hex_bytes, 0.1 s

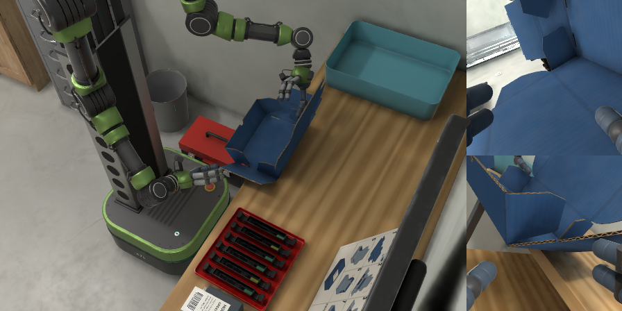R -130 1483 1037, 95 6 32, 28 -63 -73, 79, tips 0 -49 145, 12 47 146, -12 47 146. L 126 1393 1230, -33 22 -92, 48 88 4, 84, tips 0 52 146, 12 -50 146, -12 -50 147. Base. Camera 1522, -4 80 59, 100 5 0

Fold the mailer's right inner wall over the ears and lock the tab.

8C680D89B8037E17BB5F68008008008008008008008008007FB8048068008008004DE800800800800800800800800800800800800
